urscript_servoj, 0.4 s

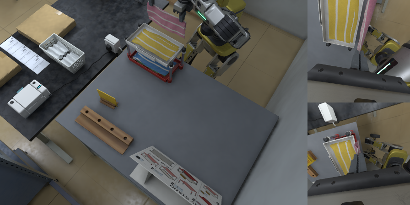R joints 136 52 -94 115 -50 106 -42, 306 -196 336, 0 -1 -100, -93 -36 1, 2. L joints 138 14 -87 107 139 -90 25, 236 -14 336, 0 0 -100, -93 -36 0, 3. Torso joints 336. Base. Camera 851 706 1236, -23 -39 -89, -85 53 -1
servoj([2.3675, 0.8989, -1.6371, 2.0059, -0.8699, 1.8586, -0.7412]) # right
rq_move(250) # right
servoj([2.4083, 0.2390, -1.5109, 1.8595, 2.4275, -1.5742, 0.4449]) # left
rq_move(249) # left
set_torso([0.336])
set_base([0.000, 0.000, 0.0000])

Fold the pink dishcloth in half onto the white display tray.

servoj([2.3244, 0.9280, -1.6484, 2.0789, -0.9127, 1.8051, -0.7219]) # right
rq_move(255) # right
servoj([2.3751, 0.2397, -1.5318, 1.9303, 2.3876, -1.5117, 0.4776]) # left
rq_move(243) # left
set_base([0.000, 0.000, 0.0003])
